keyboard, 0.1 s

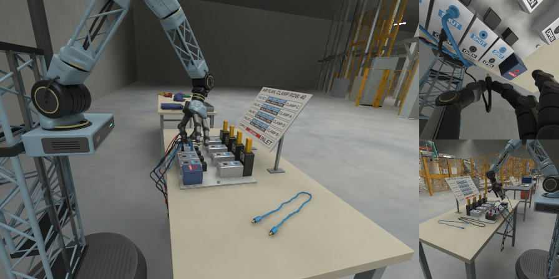R -89 281 835, -22 88 -43, 77 -11 -63, 6, tips 0 -16 175, 30 95 177, 0 13 177, -30 95 176. Base. Camera 1309, 2 32 95, 100 -5 0

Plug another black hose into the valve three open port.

> f12 e1 x6
